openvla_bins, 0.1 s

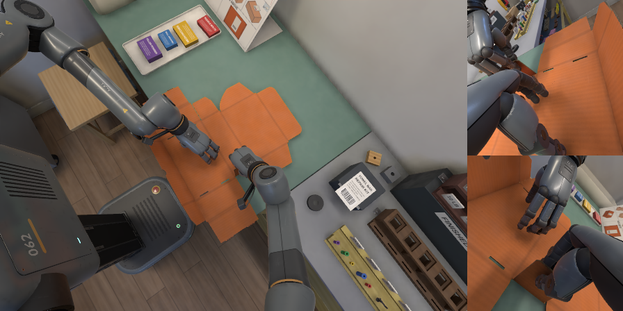R 22 35 771, 1 21 98, -58 -80 18, 0, tips 16 34 122, 24 48 124, 6 47 125, -13 47 120. L -121 -12 802, -3 24 97, -86 -50 9, 80, tips 17 1 124, 28 -95 125, 6 -95 125, -17 -94 121. Base. Camera 1595, 6 -23 -97

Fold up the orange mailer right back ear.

129 126 128 128 129 125 0 128 128 128 128 128 128 128 128 128 128 128 128 128 126 131 128 130 131 212 128 128 128 128 128 128 128 128 128 128 128 128 128 128 128
